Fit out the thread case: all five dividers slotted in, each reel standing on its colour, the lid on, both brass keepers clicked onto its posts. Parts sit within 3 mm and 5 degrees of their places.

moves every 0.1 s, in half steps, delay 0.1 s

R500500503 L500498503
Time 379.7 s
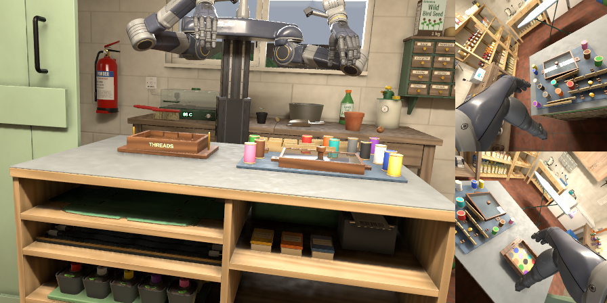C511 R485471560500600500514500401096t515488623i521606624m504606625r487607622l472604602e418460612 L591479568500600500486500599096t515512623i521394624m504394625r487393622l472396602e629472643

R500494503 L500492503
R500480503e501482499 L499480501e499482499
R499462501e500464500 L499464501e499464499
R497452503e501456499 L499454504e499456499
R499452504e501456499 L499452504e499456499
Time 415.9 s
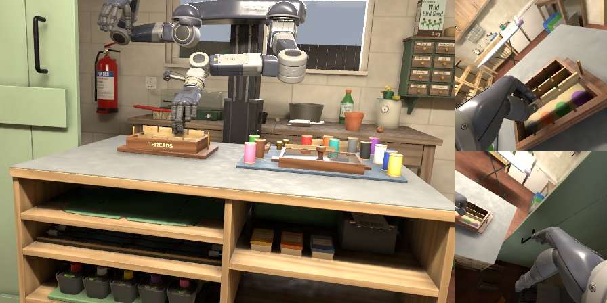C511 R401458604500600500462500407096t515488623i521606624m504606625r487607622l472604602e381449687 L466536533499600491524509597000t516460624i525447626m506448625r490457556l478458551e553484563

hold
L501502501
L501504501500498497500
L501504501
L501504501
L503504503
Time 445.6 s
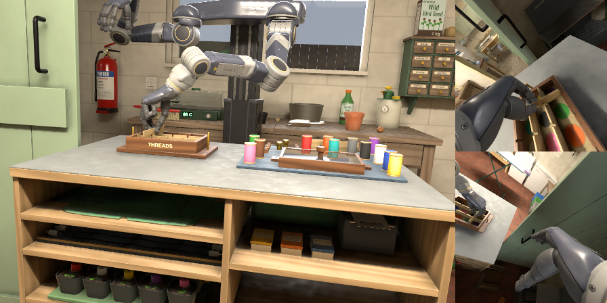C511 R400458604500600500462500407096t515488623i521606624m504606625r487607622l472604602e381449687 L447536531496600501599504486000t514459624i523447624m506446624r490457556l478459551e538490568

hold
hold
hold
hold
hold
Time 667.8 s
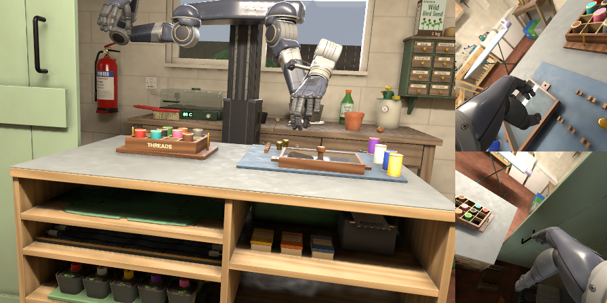C511 R401458604500600500463500407096t515488623i521606624m504606625r487607622l472604602e380449687 L560526513500600501555499584040t515481624i523426626m506426625r490460566l479461560e574514599

L607502488499488499500
L606502487500488500500
L606502487500488500500
L607502488500488500500e540476491
L607502488499488499500e541472490
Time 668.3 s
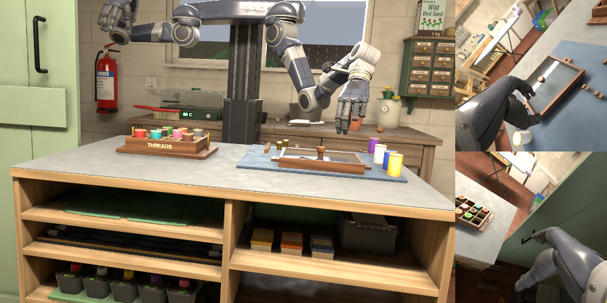C511 R401458603500600500463500407096t515488623i521606624m504606625r487607622l472604602e380449687 L592527509500600501544500590040t515481624i523426626m506426625r490460566l479461560e583509596

L603502489499488499500
L586502490500490500500
L566500492500492500500
L537498497
hold
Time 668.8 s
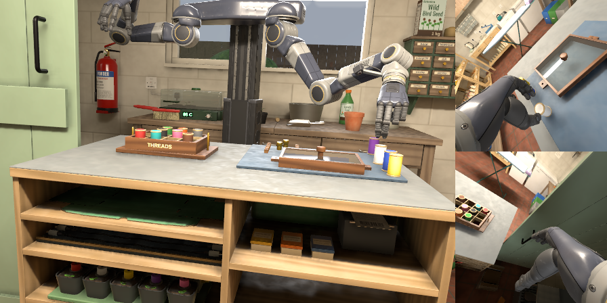C511 R401457603500600500463500407096t515488623i521606624m504606625r487607622l472604602e380449687 L610528507499600500538500593040t515481624i523426626m506426625r490460566l479461560e591502593

hold
hold
hold
hold
L497500503
hold
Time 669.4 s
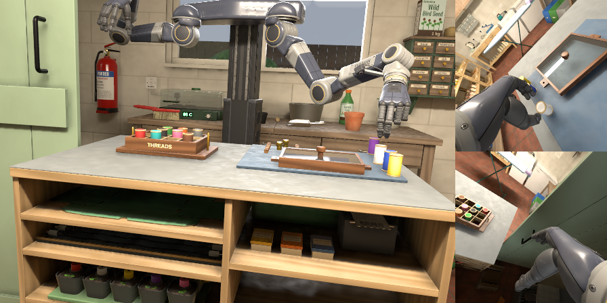C511 R401458603500600500463500407096t515488623i521606624m504606625r487607622l472604602e380449687 L610528507500600500538500593040t515481624i523426626m506426625r490460566l479461560e590503594

L497498503
hold
hold
hold
L500520503
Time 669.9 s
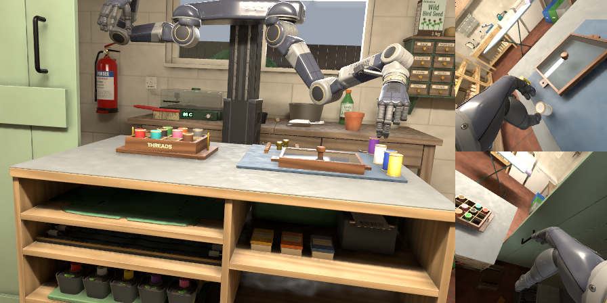C511 R401458603500600500463500407096t515488623i521606624m504606625r487607622l472604602e380449687 L609528507500600500538500593040t515481624i523426626m506426625r490460566l479461560e590503594

L499540504499498499500
L499544504
L500536503
L500522503
hold
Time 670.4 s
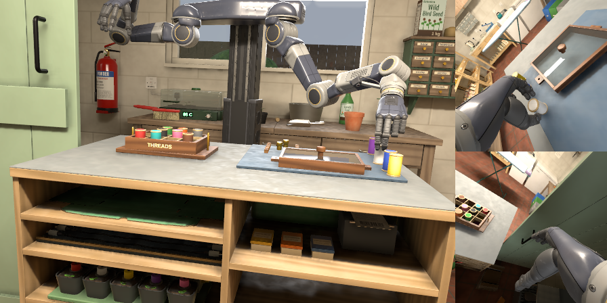C511 R401458603500600500463500407096t515488623i521606624m504606625r487607622l472604602e380449687 L609537507500600500537500593040t515481624i523426626m506426625r490460566l479461560e588506596

hold
Lt500495500i500505500m500504500
Li500506500m500505500
Lt500495500i500506500m500505500
Lt500495500i500506500m500505500
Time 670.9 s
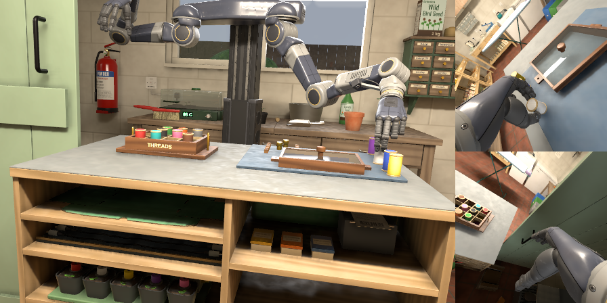C511 R401458603500600500463500407096t515488623i521606624m504606625r487607622l472604602e380449687 L609537507500600500537500593029t515476625i523432626m506431625r490460566l479461560e588506596

Li500506500m500505500
Lt499500500i500502500m500503500
Lt500495499i500503499m500502499l500500499
Lt501490497i499504498m500503498r500500498l500500498
Lt501486497i499505498m500504498r500500497l500500497
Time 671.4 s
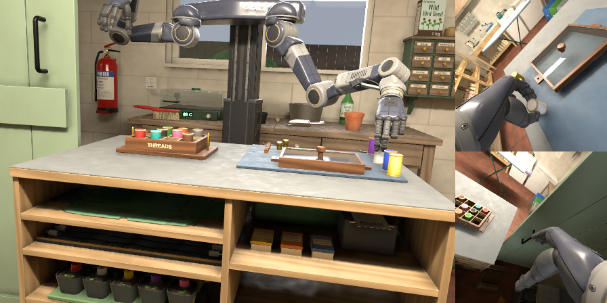C511 R401458603500600500463500407096t515488623i521606624m504606625r487607622l472604602e380449687 L609537507500600500537500593026t515475624i524434625m506433625r490460565l479461558e588506596

Li499506498r500500497l501500497
Lm500506498r500500497
Lr500500497l501499498
Lr500500497l500500498
L501494501
L501466501r500499497l500500498
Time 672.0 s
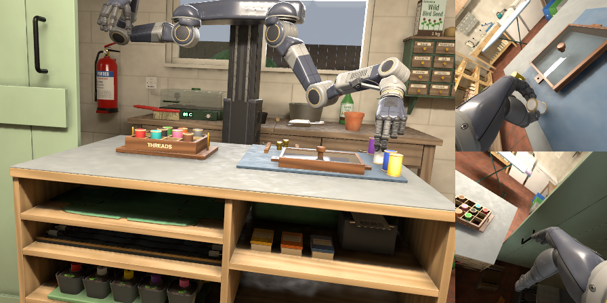C511 R401458603500600500463500407096t515488623i521606624m504606625r487607622l472604602e380449687 L609537507500600500537500593025t515474624i524434625m507433625r490460560l479460555e588506596

L500436503
L497412503500502500500
L487404501r500499498l500499498
L453426505500506500500
L418460506500510500500e487506496
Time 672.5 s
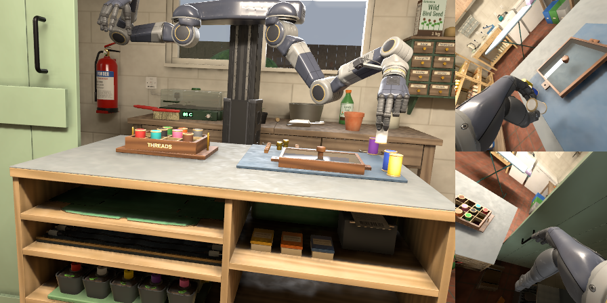C511 R401457604500600500463500407096t515488623i521606624m504606625r487607622l472604602e380449687 L607518507501600500538500592025t515474624i524434625m507433625r490459557l479460552e590501592

L400486505501512501500t501488497r499499499l500499499
L395498506501512501500
L394502508500512500500
L394504508499512501500
L394504508499514501500
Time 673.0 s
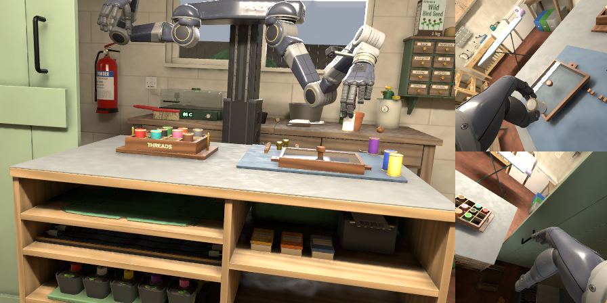C511 R401458603500600500463500407096t515488623i521606624m504606625r487607622l472604602e380449687 L579516508501600500548500588025t515474624i524434625m507433625r490458556l478458551e582507593

L395504506500514500500
L395504506501512501500
L394504505501512501500
L395502506500512500500
L394502508500512500500e476502490
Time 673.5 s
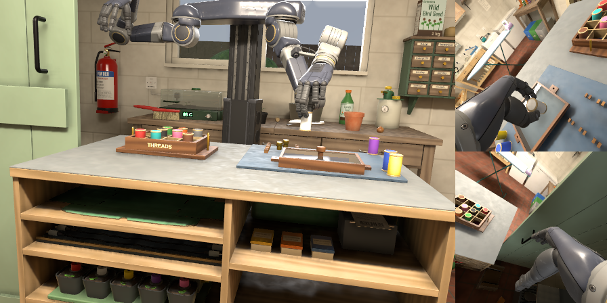C511 R401458603500600500463500407096t515488623i521606624m504606625r487607622l472604602e380449687 L547517510501600500560500580025t515474624i524434625m507433625r490458556l478458551e573510591

L395504506499512501500
L395504506499514501500
L397504508501514501500
L397502505500512500500
L395504506499512501500
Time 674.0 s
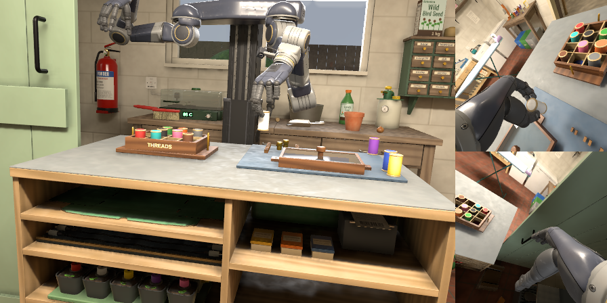C511 R401458604500600500463500407096t515488623i521606624m504606625r487607622l472604602e380449687 L521518511500600500568499573025t515474624i524434625m507433625r490458556l478458551e565509586

L395502506499512501500
L397502508500512500500
L397502508499512501500
L395504506499512501500
L395504506500514500500e457472469
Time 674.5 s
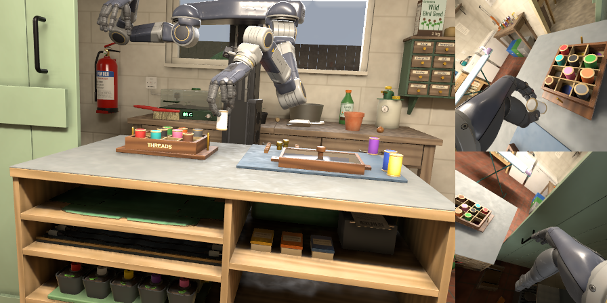C511 R400458604500600500463500407096t515488623i521606624m504606625r487607622l472604602e380449687 L492519512500600500576500565025t515474624i524434625m507433625r490458556l478458551e553505580

L398502506500514500500
L402502505499512501500
L415502506500510503500
L436500505500508503500
L468498504
